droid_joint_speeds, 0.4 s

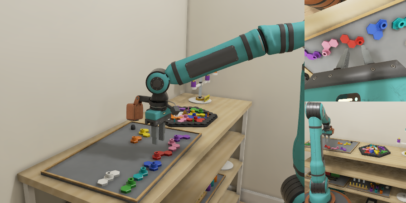R joints -3 -2 115 0 67 25, 608 26 80, 0 -1 -100, 38 93 -1, 36. Camera 433 1058 511, 18 -95 -26, -98 -19 0

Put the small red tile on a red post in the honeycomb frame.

[-0.06, 0.02, 0.02, 0.00, -0.03, 0.06, 0.68]
